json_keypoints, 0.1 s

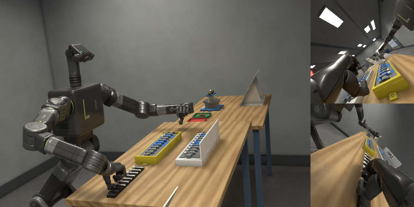R 414 -420 13, 0 28 -96, 0 96 28, 9, tips 18 30 106, 18 64 108, 6 43 74, -10 40 66, -22 39 59. L 475 289 103, 7 -82 -57, -5 57 -82, 22, tips 17 -22 107, 17 -73 108, 7 -44 74, -10 -40 66, -21 -39 59. Base. Camera 1112 -1604 580, -37 91 -18, 93 36 -11
{"right": {"points": [414.1, -453.2, 128.3, 413.8, -433.8, 9.0, 413.8, -406.2, 16.9], "thumb": [18.4, 30.0, 105.9], "index": [17.6, 64.0, 107.9], "middle": [6.4, 43.3, 73.7], "ring": [-9.7, 40.1, 65.9], "little": [-21.6, 39.3, 59.3]}, "left": {"points": [466.5, 387.2, 171.8, 474.0, 301.0, 86.0, 476.2, 277.3, 120.2], "thumb": [16.8, -21.5, 106.6], "index": [17.0, -72.6, 107.9], "middle": [6.5, -43.9, 73.9], "ring": [-9.7, -40.0, 66.0], "little": [-21.5, -39.2, 59.4]}, "base": [0.0, 0.0, 0.000]}

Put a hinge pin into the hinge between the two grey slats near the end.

{"right": {"points": [413.9, -452.4, 122.0, 413.8, -433.3, 2.6, 413.8, -405.1, 10.8], "thumb": [17.1, 29.5, 106.1], "index": [17.0, 63.9, 107.8], "middle": [6.3, 43.4, 73.1], "ring": [-9.8, 40.4, 65.8], "little": [-21.4, 39.9, 58.9]}, "left": {"points": [466.4, 387.3, 171.7, 473.8, 301.1, 86.0, 476.0, 277.4, 120.1], "thumb": [16.7, -21.6, 106.7], "index": [17.0, -72.7, 108.0], "middle": [6.5, -43.2, 73.3], "ring": [-9.8, -40.1, 65.5], "little": [-20.9, -39.5, 58.6]}, "base": [-0.1, 0.1, 0.000]}
